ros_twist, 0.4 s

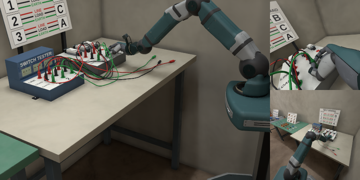R 732 -348 69, 90 15 -41, 17 -99 1, 1, tips 21 35 107, 19 57 108, 6 45 62. Base. Camera 374 1338 667, 11 -90 -43, -99 -12 -1

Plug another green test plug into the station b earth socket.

twist: {linear: {x: 0.000, y: 0.002, z: -0.015}, angular: {x: -0.01, y: 0.04, z: 0.00}}
gripper: {position: 0.000}
thumb: {thumb_x: 0.000, thumb_y: 0.000, thumb_z: 0.000}
index: {index_x: 0.000, index_y: 0.000, index_z: 0.000}
middle: {middle_x: 0.000, middle_y: 0.000, middle_z: 0.000}
cmd_vel: {linear: {x: 0.000, y: 0.000}, angular: {z: 0.000}}
